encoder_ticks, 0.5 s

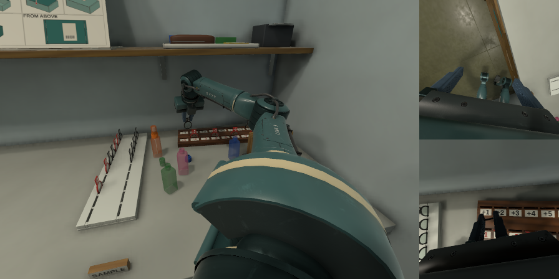R joints 92 85 -81 68 -109 73 29, 445 -722 102, 35 -37 -86, -72 -70 1, 19. L joints 129 25 -113 69 124 -98 39, 520 169 247, 0 0 -100, 0 -100 0, 110. Torso joints 252. Base. Head -67 29. Camera 65 -83 406, 34 -80 -49, -92 -39 0
3089,3016,1128,2819,809,2880,2377,19,3512,2332,760,2832,3458,931,2495,110,252,0,0,2048,1288,2380

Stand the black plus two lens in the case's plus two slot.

3087,2951,1094,2662,785,2855,2448,16,3511,2334,759,2836,3457,934,2496,110,254,0,0,2048,1288,2380
